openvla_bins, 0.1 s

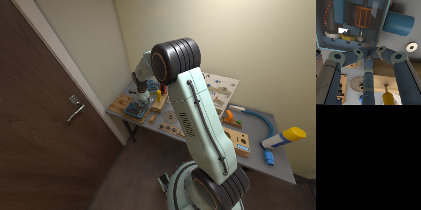R -100 -2 789, 0 62 78, 66 -59 46, 1, tips 0 -9 145, 8 4 145, -7 4 146. Base. Camera 690, 0 -63 -78

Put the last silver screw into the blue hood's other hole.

128 129 129 128 128 128 0 128 128 128 128 128 128 128 128 128 128 128 128
